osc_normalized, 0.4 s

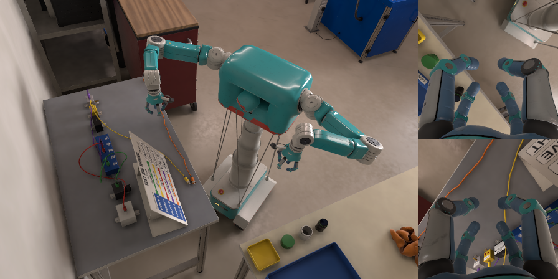R 424 -358 235, -2 3 -100, 84 -54 -3, 38, tips 0 -26 123, 26 0 123, 0 26 123, -26 0 123. L 344 307 271, 6 -11 -99, -29 -95 9, 39, tips 0 26 123, 26 0 123, 0 -26 123, -26 0 123. Base. Camera 1212 445 1419, -53 -32 -78, -58 81 6

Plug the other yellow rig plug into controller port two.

[0.160, 0.563, -0.037, 0.251, 0.028, -0.204, 0.39, 0.000, 0.000, 0.000, 0.000, 0.000, 0.000, 0.000, 0.000, 0.000, 0.000, 0.000, 0.000, 0.000, 0.000, 0.000, 0.000, 0.000, 0.000, 0.38, 0.000, 0.000, 0.000, 0.000, 0.000, 0.000, 0.000, 0.000, 0.000, 0.000, 0.000, 0.000, 0.000, 0.000, 0.000]
